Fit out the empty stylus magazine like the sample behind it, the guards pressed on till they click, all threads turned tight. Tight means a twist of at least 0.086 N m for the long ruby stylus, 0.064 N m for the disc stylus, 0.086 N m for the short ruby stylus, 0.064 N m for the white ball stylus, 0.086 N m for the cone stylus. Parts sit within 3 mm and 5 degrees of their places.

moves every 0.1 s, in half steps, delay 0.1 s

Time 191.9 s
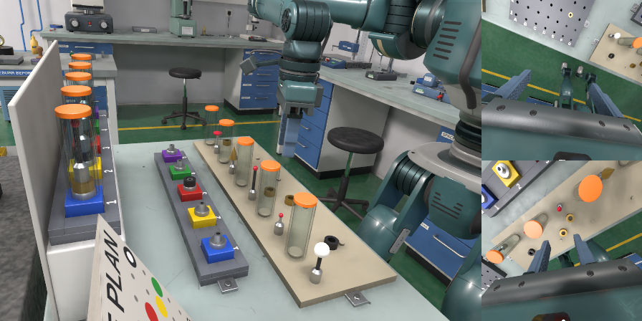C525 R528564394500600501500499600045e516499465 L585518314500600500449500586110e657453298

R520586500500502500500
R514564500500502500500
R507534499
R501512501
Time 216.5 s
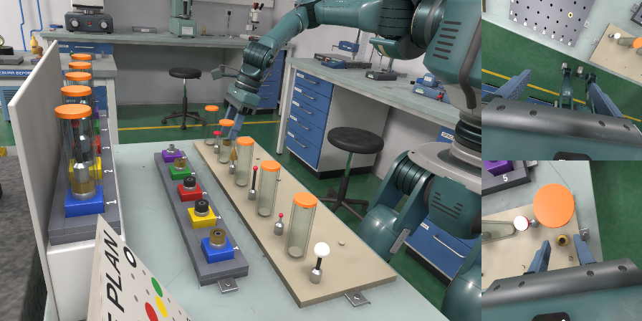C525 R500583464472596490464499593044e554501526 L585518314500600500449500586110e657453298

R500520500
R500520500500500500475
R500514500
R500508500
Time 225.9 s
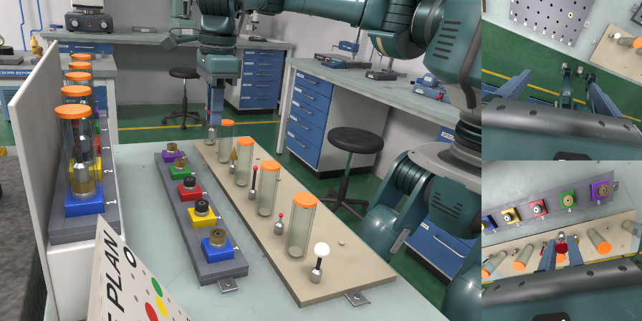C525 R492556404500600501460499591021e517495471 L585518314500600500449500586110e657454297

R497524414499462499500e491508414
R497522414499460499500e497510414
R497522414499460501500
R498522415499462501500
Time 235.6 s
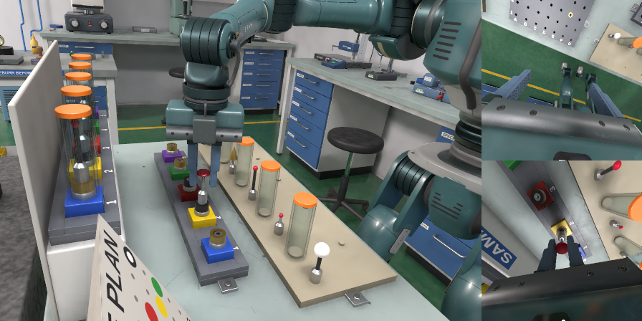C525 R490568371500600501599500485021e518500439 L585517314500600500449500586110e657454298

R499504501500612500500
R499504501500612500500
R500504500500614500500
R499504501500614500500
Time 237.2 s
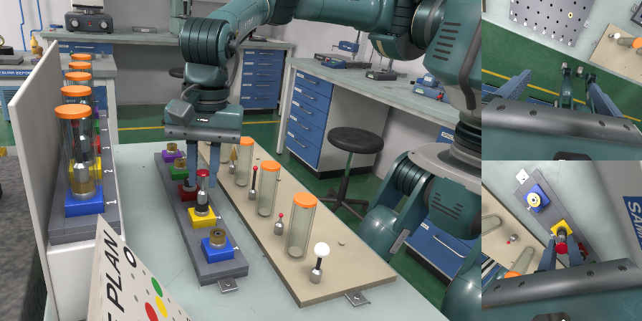C525 R490568371501600501400500509021e518497438 L585517314500600500449500586110e657454298

hold
R500502500500492500511
R500502500500454500500
R500502500500412500500
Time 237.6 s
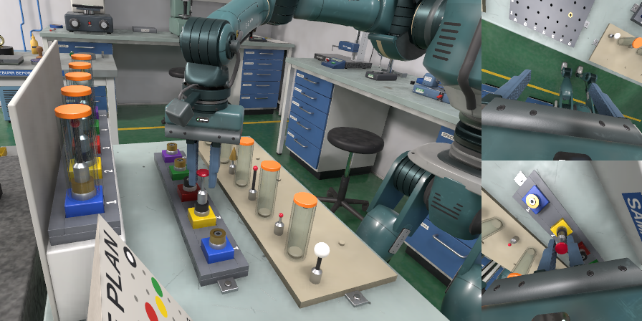C525 R490569371501600501400500504027e518497438 L585518314500600500449500586110e657454298

R499500499500392500500
R500500500500388500500
R500498500500388500500
R499500501500386500500
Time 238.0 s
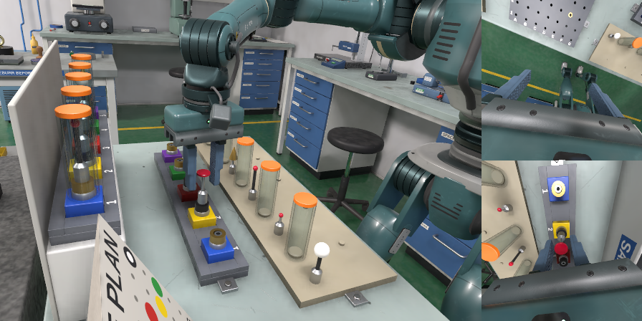C525 R490569371501600501426501432032e518499438 L585518314500600500449500586110e657454298

R500500500500386500500
R500500500500386500500
R500500500500386500500
R500500500500386500500
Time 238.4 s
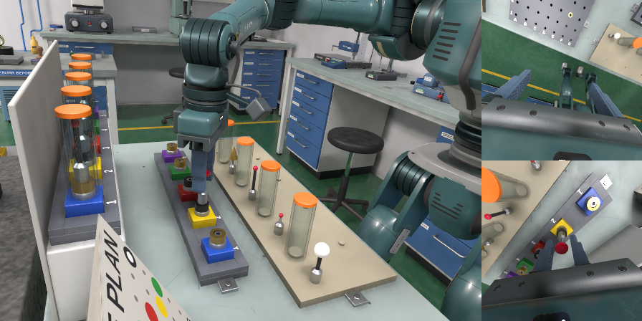C525 R490569371500600501500501400032e518500438 L585518314500600500449500586110e657454298

R500500500499386499500
R500500500499388499500
R500500500500386500500
R500500500500388500500e500496497
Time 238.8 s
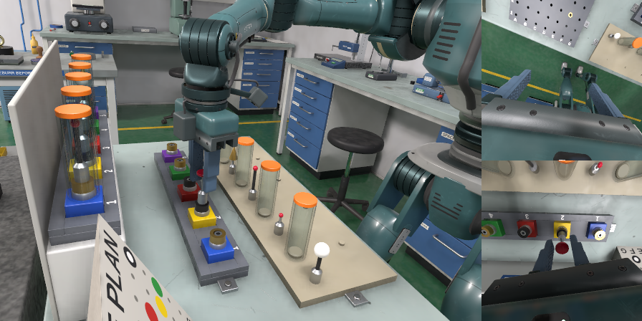C525 R490569372501600501574500433032e518501439 L585518314500600500449500586110e657454298

R500500500500386500500
R499498499499388501500
R500500500500386500500
R500500500500386500500
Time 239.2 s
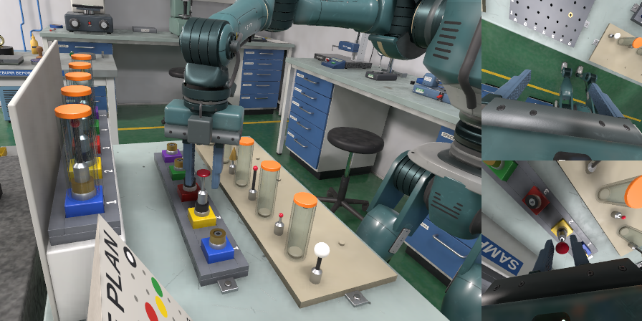C525 R490568371500600501600500510032e518501439 L585518314500600500449500586110e657454297

R500500500499388499500
R500500500499386499500
R500500500500386500500
R500500500500386500500
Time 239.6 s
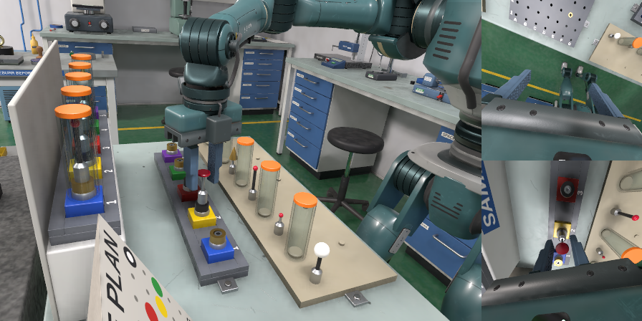C525 R490569371501600501560499580032e518502439 L585518314500600500449500586110e657454297

R500500500500386500500
R500500500500386500500
R500500500500388500500
R500500500500388500500
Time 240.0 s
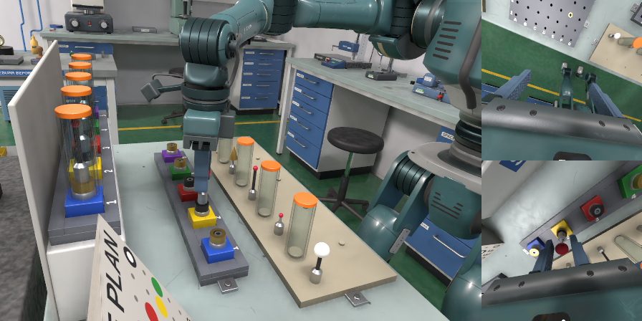C525 R490568371501600501481499598032e518502439 L585518314500600500449500586110e657454297

R500500500500386500500
R500500500500394500487
R500500500500436500500
R500500500500488500500
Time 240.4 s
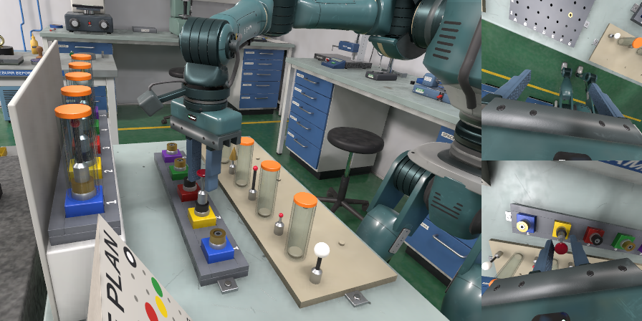C525 R490568371501600501418500558023e518503439 L585518314500600500449500586110e657454297

R500500500500548500500
R500500500500590500500e500492500
R500502500500610500497
R500502500500612500500
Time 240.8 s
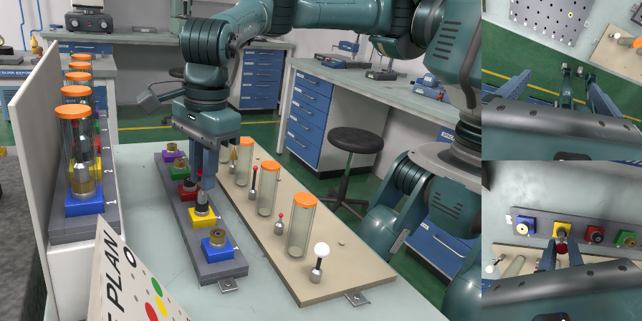C525 R490568371501600501448499585021e518502439 L585517314500600500449500586110e657453297

R500502500500612500500
R500502500500612500500
R500502500500614500500
R500502500500614500500
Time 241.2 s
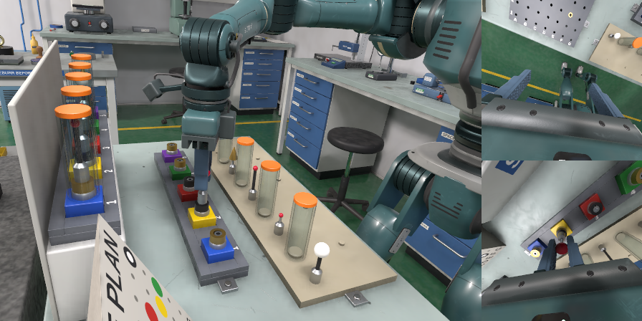C525 R490568372500600501527499596021e518502439 L585518314500600500449500586110e657454297

R500502500500614500500
R500502500500614500500
R500502500500612500500e500492500
R499502499500612500500
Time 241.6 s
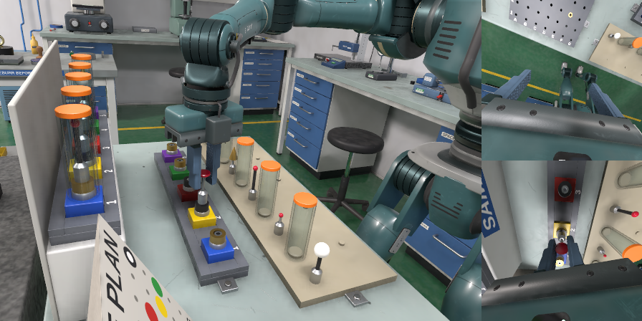C525 R490569372501600501589499545021e518501439 L585518314500600500449500586110e657453297

R499502499500614500500
R499502499500612500500
R499502499500612500500
R499502499501614501500
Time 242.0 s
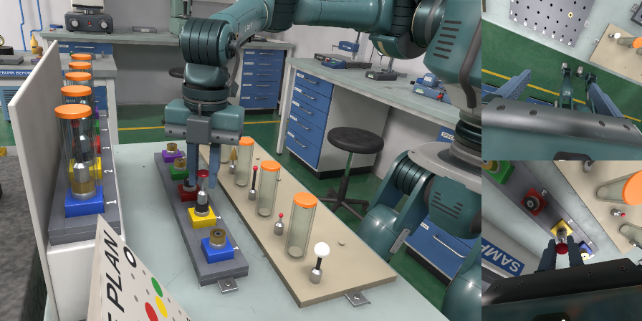C525 R490569371501600501594499465021e518501439 L585518314500600500449500586110e657453297

R497502500501614501500
R497502500501614501500
R499502501500612500500
R500502500500612500500
